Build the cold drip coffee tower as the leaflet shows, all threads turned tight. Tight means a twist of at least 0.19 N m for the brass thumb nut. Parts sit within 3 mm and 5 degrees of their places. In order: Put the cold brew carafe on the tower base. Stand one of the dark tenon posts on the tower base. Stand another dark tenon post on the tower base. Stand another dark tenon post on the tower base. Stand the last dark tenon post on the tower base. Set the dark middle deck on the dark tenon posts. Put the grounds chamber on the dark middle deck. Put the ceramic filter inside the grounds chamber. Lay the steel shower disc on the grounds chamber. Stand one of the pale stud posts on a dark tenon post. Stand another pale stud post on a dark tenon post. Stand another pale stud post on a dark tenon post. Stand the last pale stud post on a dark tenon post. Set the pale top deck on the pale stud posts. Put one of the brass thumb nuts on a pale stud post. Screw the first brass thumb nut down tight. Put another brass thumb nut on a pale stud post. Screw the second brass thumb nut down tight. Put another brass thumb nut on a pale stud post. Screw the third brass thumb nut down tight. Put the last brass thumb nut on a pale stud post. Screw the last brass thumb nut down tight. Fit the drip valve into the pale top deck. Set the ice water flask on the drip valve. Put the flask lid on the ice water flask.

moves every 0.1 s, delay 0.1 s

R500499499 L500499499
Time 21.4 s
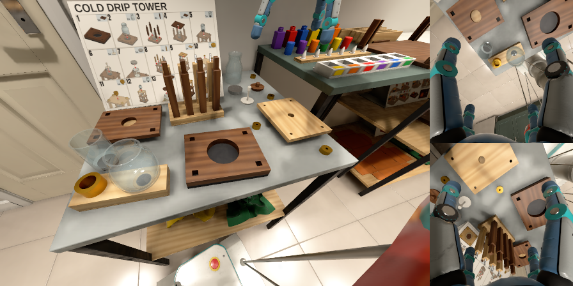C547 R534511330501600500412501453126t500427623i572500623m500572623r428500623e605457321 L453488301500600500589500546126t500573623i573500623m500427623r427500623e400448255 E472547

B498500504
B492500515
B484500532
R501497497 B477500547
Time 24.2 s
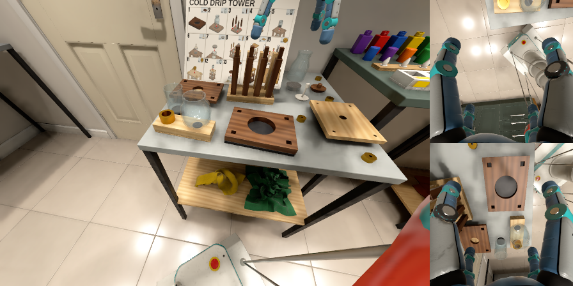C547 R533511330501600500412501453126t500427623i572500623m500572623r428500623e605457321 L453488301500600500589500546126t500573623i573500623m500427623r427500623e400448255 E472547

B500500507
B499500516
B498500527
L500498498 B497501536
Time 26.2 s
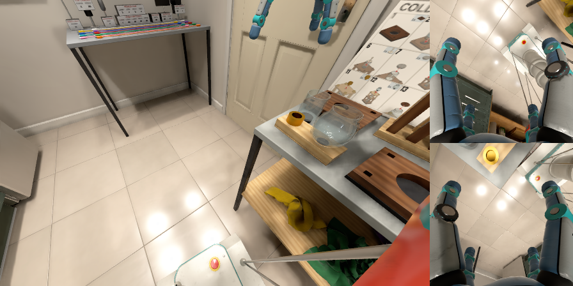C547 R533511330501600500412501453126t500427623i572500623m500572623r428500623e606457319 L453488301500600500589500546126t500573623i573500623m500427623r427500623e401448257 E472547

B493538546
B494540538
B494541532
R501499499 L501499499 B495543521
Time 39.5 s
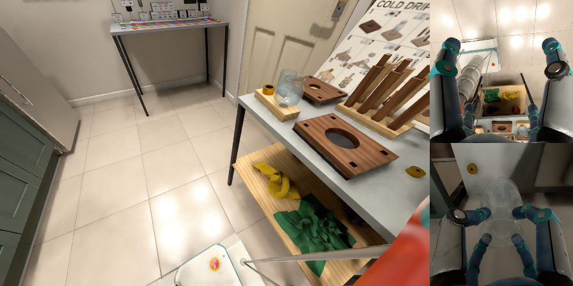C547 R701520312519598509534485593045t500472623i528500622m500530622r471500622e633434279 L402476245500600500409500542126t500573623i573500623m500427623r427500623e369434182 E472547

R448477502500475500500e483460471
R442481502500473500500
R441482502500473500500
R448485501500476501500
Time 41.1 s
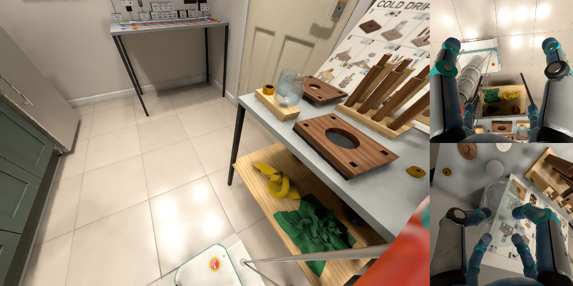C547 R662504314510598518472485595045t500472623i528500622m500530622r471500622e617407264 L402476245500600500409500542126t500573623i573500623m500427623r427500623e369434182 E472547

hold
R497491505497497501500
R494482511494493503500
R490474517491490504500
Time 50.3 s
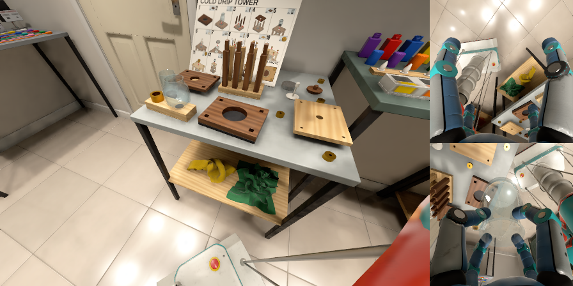C547 R558471308480598501430486430045t500472623i529500622m500530622r471500622e633443286 L402477246500600500409500542126t500573623i573500623m500427623r427500623e369434183 E472547

R500498500 B492476414
B493475420
B493473428
L500499499 B494472437
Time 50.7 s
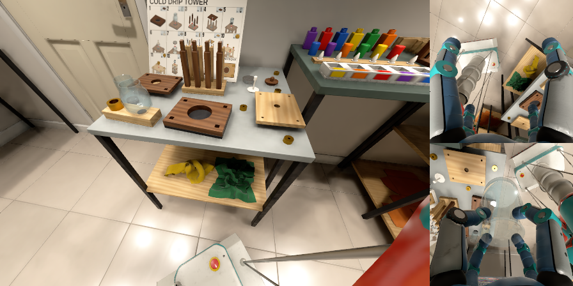C547 R558471308480598501430486430045t500472623i529500622m500530622r471500622e633443286 L402476246500600500409500542126t500573623i573500623m500427623r427500623e369434183 E472547

B495470448
B495469458
R499499501 L500499499500499500500 B496468471
B497467478
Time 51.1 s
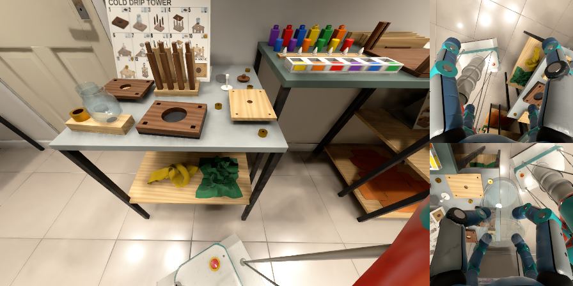C547 R558471308480598501430486430045t500472623i529500622m500530622r471500622e633443286 L402477246500600500409500542126t500573623i573500623m500427623r427500623e369434182 E472547

R500498499
hold
hold
hold
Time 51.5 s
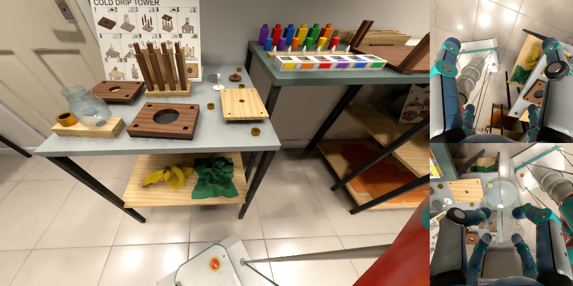C547 R558471308480598500430486430045t500472623i529500622m500530622r471500622e633442286 L402477245500600500409500542126t500573623i573500623m500427623r427500623e369434182 E472547

hold
hold
L500499499
hold
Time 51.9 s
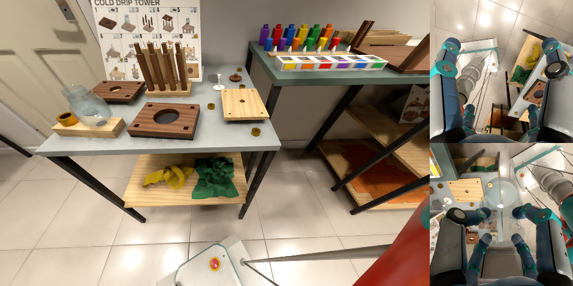C547 R558471308480598500430486430045t500472623i529500622m500530622r471500622e633442286 L402477245500600500409500542126t500573623i573500623m500427623r427500623e369434182 E472547

hold
hold
B500500500
hold
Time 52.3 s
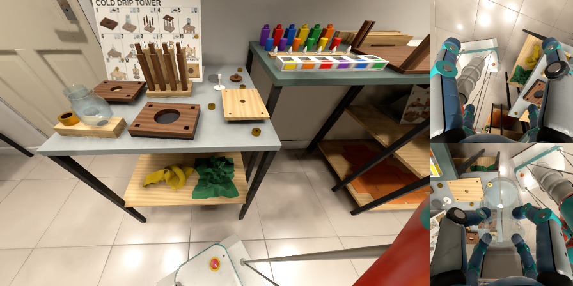C547 R558471308480598501430486430045t500472623i529500622m500530622r471500622e633442286 L402476245500600500409500542126t500573623i573500623m500427623r427500623e369434182 E472547

hold
R503498497 L501499500
L503498499
R499498499 L501498498 B499500498
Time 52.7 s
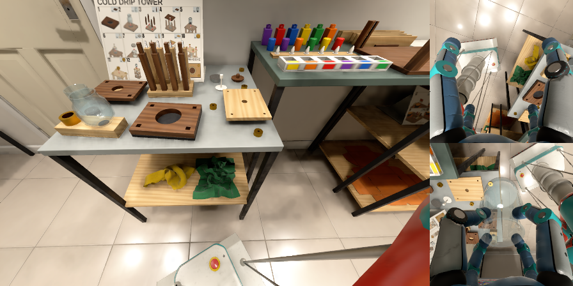C547 R558471308480598500430486430045t500472623i529500622m500530622r471500622e633443286 L402477245500600500409500542126t500573623i573500623m500427623r427500623e369434182 E472547

B502500507
R499499501 L499499499 B508500523
B514500540
R499499501 L499500500 B514501547
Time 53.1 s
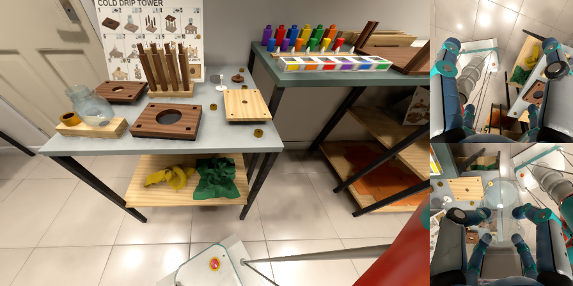C547 R558471308480598501430486430045t500472623i529500622m500530622r471500622e633442286 L402476245500600500409500542126t500573623i573500623m500427623r427500623e369434182 E472547

B509501537
B505502514
R504497496 L503497497 B505503491
R502498498 B509503474
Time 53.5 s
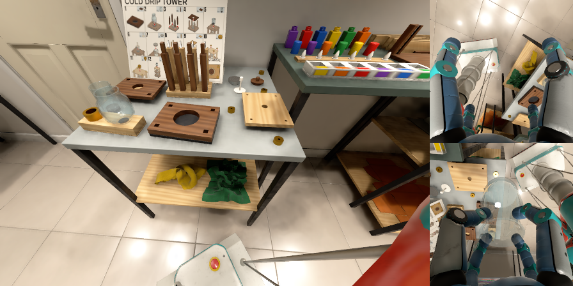C547 R557471308480598500430486430045t500472623i529500622m500530622r471500622e633442286 L402477245500600500409500542126t500573623i573500623m500427623r427500623e369434182 E472547

L499500502 B513503456
R500499502 L499500503 B517502442
L501499501 B520501431
R501498499 B522500427
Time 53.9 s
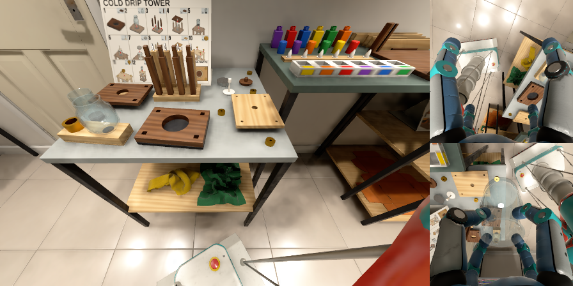C547 R558471308480598501430486430045t500472623i529500622m500530622r471500622e633442286 L402477245500600500409500542126t500573623i573500623m500427623r427500623e369434182 E472547

B523498424
B523497424
B523495429
B522493441
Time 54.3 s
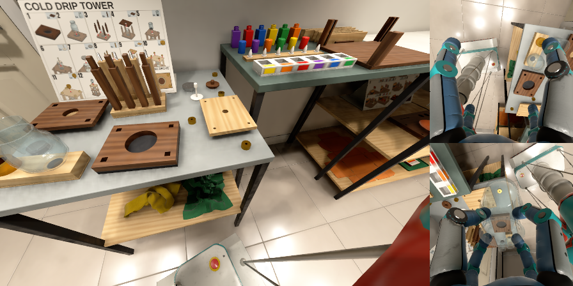C547 R558471308480598501430486430045t500472623i529500622m500530622r471500622e633443286 L402477245500600500409500542126t500573623i573500623m500427623r427500623e369434182 E472547

B519492455
B515490468
B511489480
L500498498 B507487493
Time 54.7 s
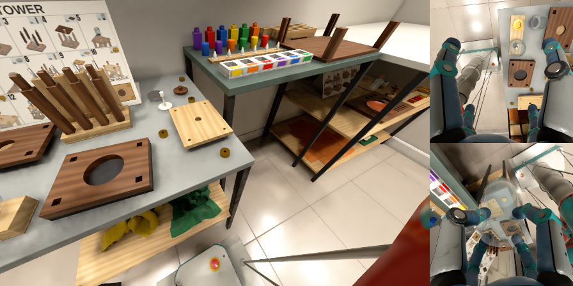C547 R558471308480598501430486430045t500472623i529500622m500530622r471500622e633443286 L402477245500600500409500542126t500573623i573500623m500427623r427500623e369434182 E472547

R499499500 B502487500
R500498498
L501498496
hold
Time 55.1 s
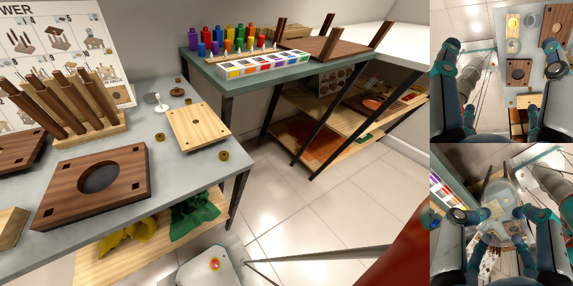C547 R558471308480598501430486430045t500472623i529500622m500530622r471500622e633442286 L402476245500600500409500542126t500573623i573500623m500427623r427500623e369434182 E472547

hold
hold
hold
hold
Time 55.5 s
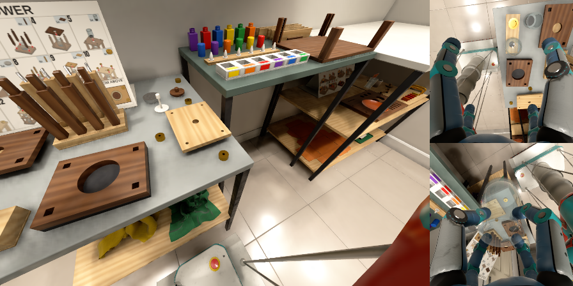C547 R558471308480598501430486430045t500472623i529500622m500530622r471500622e633442286 L402476245500600500409500542126t500573623i573500623m500427623r427500623e369434182 E472547

hold
B500500500
hold
hold
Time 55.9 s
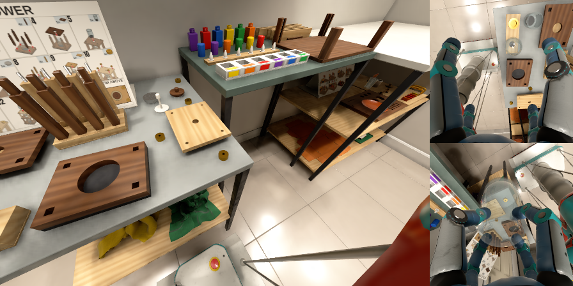C547 R558471308480598501430486430045t500472623i529500622m500530622r471500622e633442286 L402476245500600500409500542126t500573623i573500623m500427623r427500623e369434182 E472547

hold
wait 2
R500500499 L500501499e499505501
R500506500e501502496 L500507500e497515503
R500514500e501506493 L500515500e496526505
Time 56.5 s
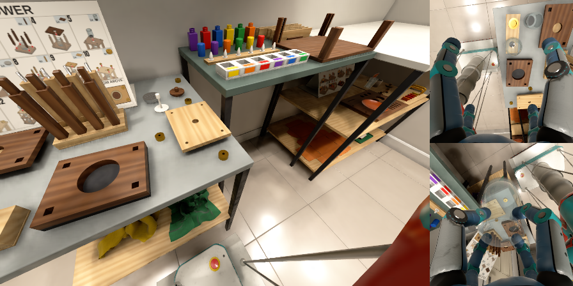C547 R558471308479598501430486430045t500472623i529500622m500530622r471500622e633442286 L402477245500600500409500542126t500573623i573500623m500427623r427500623e369434182 E472547

R500522500e501512493 L500522500e495533505
R500526500e501515493 L500526499e495535504
R500524500e501515493 L500525499e496532503
R500521499e500515495 L500521499e497529503
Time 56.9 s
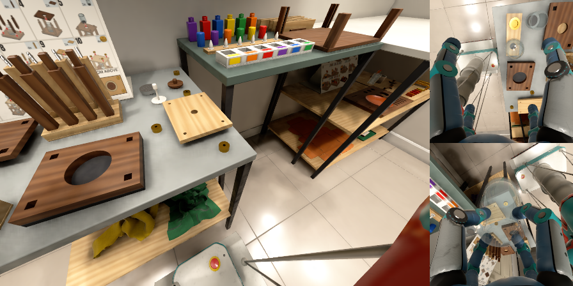C547 R558473308480598501430486430045t500472623i529500622m500530622r471500622e634437283 L402478245500600500409500542126t500573623i573500623m500427623r427500623e367438184 E472547

R500518499e500515495 L500519500e497526504
R500517499e499514494 L501519500e497526504
R501517499e499513493 L501518499e497528504
R501513499e498511492 L500513499e497527505
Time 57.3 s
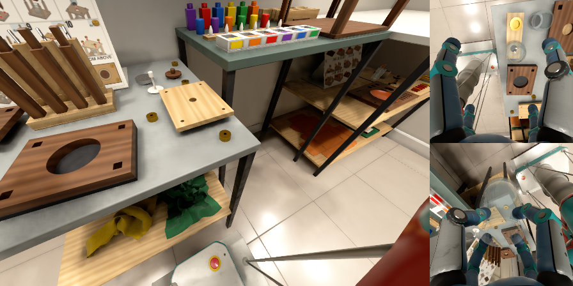C547 R558472308480598501430486430045t500472623i529500622m500530622r471500622e634434280 L402478245500600500409500542126t500573623i573500623m500427623r427500623e366440185 E472547

R500505499e498504491 L500505499e497518504
Re499498494 Le499509502
hold
hold
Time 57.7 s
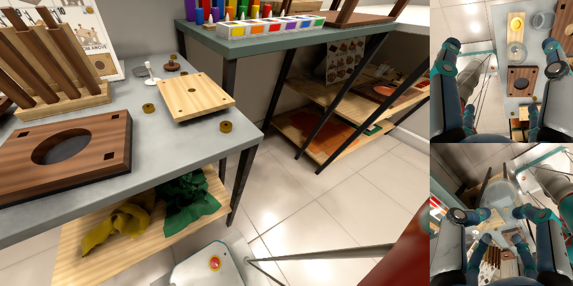C547 R558470308480598501430486430045t500472623i529500622m500530622r471500622e633432277 L402475245500600500409500542126t500573623i573500623m500427623r427500623e365444187 E472547

R501500500
R500499500 Lt500497500i497500500m500503500r503500500
R499491499 L498492498t500489500i489500500m500511500r511500500
R496483498 L495483496500499500500t500488500i488500500m500512500r512500500
